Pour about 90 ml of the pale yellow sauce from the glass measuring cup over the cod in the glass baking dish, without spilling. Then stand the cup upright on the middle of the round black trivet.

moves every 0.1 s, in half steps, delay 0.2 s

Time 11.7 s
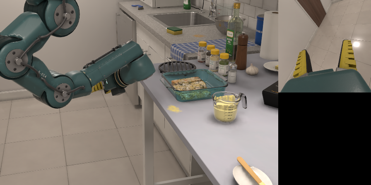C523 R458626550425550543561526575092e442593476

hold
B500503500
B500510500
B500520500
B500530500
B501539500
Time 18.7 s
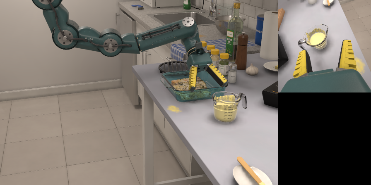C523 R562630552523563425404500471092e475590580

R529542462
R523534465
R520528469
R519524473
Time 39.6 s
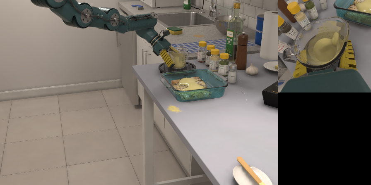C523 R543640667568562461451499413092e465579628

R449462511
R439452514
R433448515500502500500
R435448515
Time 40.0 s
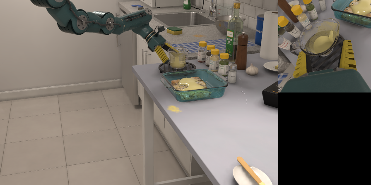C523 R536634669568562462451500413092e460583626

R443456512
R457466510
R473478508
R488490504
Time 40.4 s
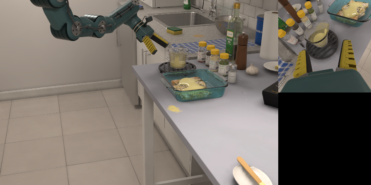C523 R522623672568563462451500413092e451585625

hold
hold
hold
hold
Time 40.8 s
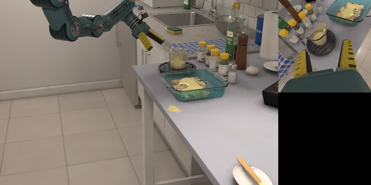C523 R519621673568562461451500413092e450584625

hold
hold
hold
hold
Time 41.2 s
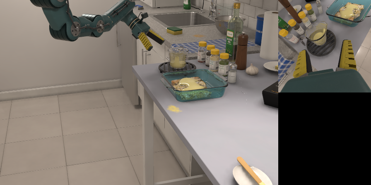C523 R519621673568562461451500413092e450584625

hold
hold
hold
hold
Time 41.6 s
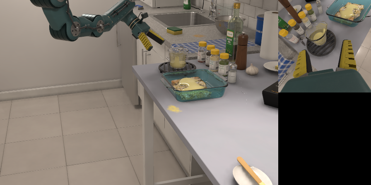C523 R519621673568562461451500413092e450584625

hold
hold
hold
hold
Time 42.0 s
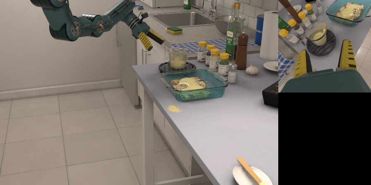C523 R519621673568562461451500413092e450584625

done
